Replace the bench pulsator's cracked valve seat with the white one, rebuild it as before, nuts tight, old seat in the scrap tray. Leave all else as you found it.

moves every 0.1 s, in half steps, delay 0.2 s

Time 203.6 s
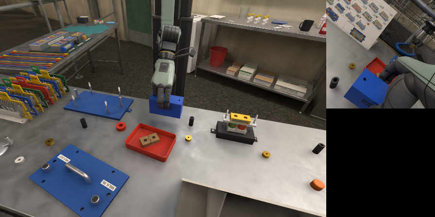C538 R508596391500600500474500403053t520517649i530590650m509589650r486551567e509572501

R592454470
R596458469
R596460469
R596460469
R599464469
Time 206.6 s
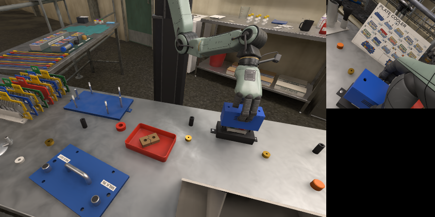C538 R577596369501600500474500403053t518517649i531589650m508590650r486551567e533563468

R498530501
R500524500
R500516500
R500508500
R500502500
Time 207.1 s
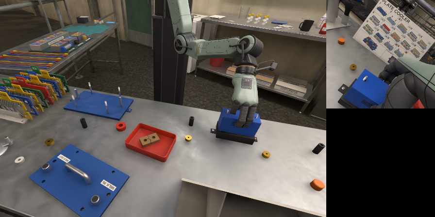C538 R577603369501600500474500403053t518517649i531589650m508589650r486551567e532563469

Rt502512499
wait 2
R500502500t501506500i500498500m500497500
Rt499500500i500499500m500499500
Ri500501500m500501500
Rt500499500
Ri500502500m500502500
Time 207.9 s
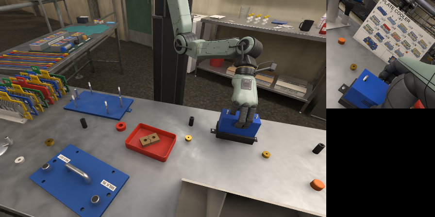C538 R577603369501600500474500403056t518515649i531590650m508590650r486551567e532564469

Rt500499500
Rt500495500i500505500m500505500r500500501
Rt500494500i500509500m500510500r500498506
Rt501496500r501497508
Rt501500500r501497508
Rm500501500r501499506
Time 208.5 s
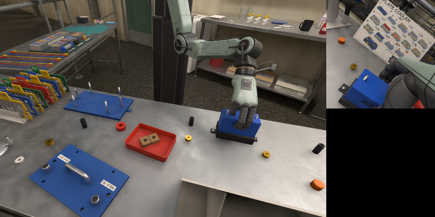C538 R577604369501600500474500403068t518510649i531597650m508598650r486550571e532564469

Rr500500504
hold
Rt500501500r500500502
R500488500
R500468500
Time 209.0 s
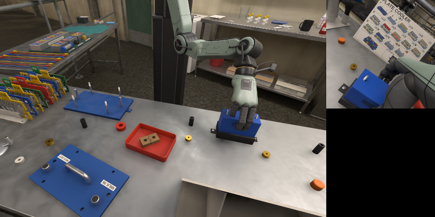C538 R577604369501600500474500403070t519511649i531600650m508601650r487548579e532564469

R500450500
R497444500
R483452499
R458468494
R430490491
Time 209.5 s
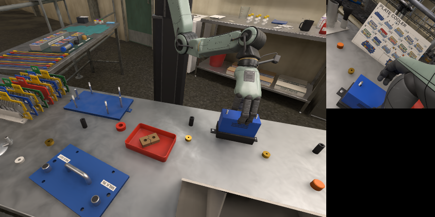C538 R576592369502600499474500403070t519511649i531600650m508601650r487548580e533563467

R407514489
R399532488
R399542488501502502500
R402546489
R402548489
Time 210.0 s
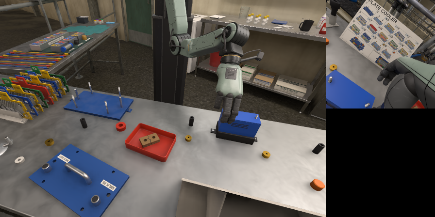C538 R554595366502600500474500403070t519511649i531600650m508601650r487548580e523566471

R409552491
R421558490
R445562494
R475560498
R496544501
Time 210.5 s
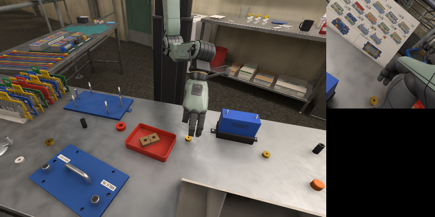C538 R529611363501600501474501404070t519511649i531600650m508601650r487548580e515568476

R501520502
R502504499498500501500
hold
hold
R501510502t500503500i500496500m500496500
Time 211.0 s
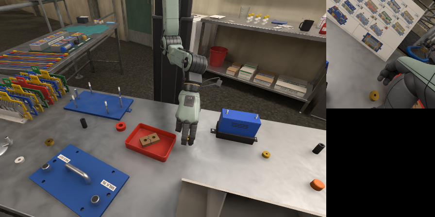C538 R528617363501600500474500404070t519511649i531600650m508601650r487548580e514569477

R501520502t500505500i500495500m500495500
R500524500i500495500m500495500
R500520500498502501500t500504500i500495500m500494500
R500514500t500504500i500495500m500494500
R500510500500500500500t500504500i500495500m500494500
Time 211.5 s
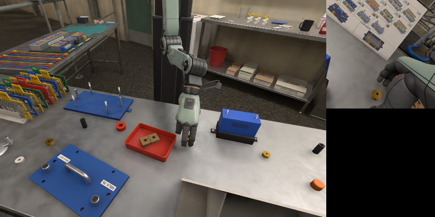C538 R529621363500600500473500404061t519516649i531595650m508596650r487548580e514569477

Rt500504500i500495500m500494500
Rt500504500i500495500m500494500
Rt500504500i500495500m500494500
Rt500504500i500495500m500494500
Rt500505500i500495500m500494500
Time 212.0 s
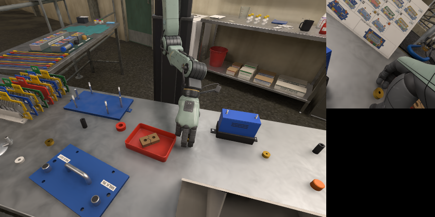C538 R528623363500600500473500404046t519521649i531587650m508586650r487548580e514569477

Rt500505500i500495500m500494500
Rt500505500i500495500m500494500
Rt500505500i500495500m500494500
Rt500505500i500495500m500494500
Rt500505500i500495500m500494500
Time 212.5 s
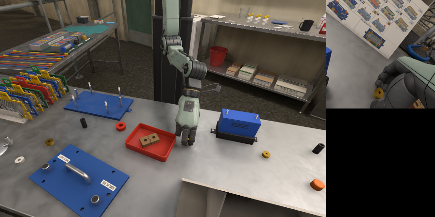C538 R529623363500600500473500404031t520528649i531580650m508577650r487548580e514569477

Rt500506500i500495500m500494500
Rt500506500i500495500m500494499
Rt500502500i500495500m500494499
Rt500503499i500499500m500498499
Rt500507498i499498499m500497498r500500498
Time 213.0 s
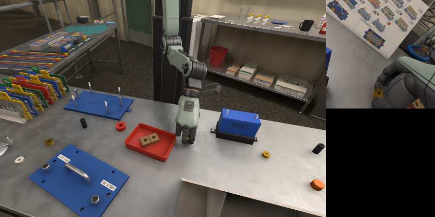C538 R529623363500600500473500404018t520534649i531572650m508569651r487548580e514569477

Rt500508498r500500496
Rt500508499i499497499m500496499
Rm500496499r500500496
R500494500
R500486500t500507498r500500497
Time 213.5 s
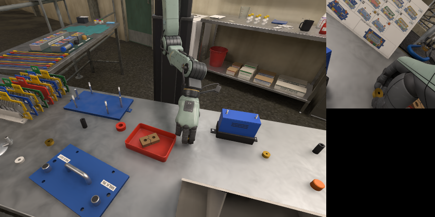C538 R529623363500600500473500404017t520535649i531573650m508569651r487548576e514569477

R502478499
R502474499r500501498
R500482500
hold
Rr500501499
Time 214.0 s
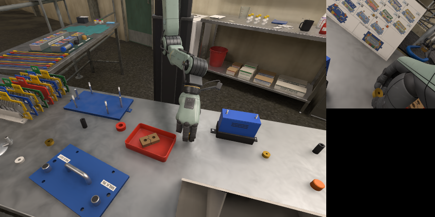C538 R529618363500600500473500404017t520535649i531573650m508569651r487549572e514569477

hold
R500498500
R500492500
R500484500
R500476500
R500470500
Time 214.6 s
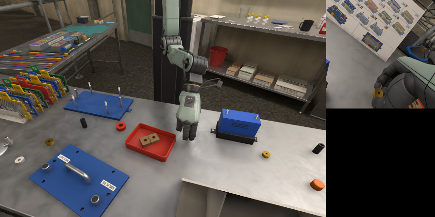C538 R529617363500600500473500404017t520535649i531573650m508569651r487550571e514569477

R504460502500498500500
R511452504500494500500
R531448508501484502500
R551448514501474502500
R564452517500468500500
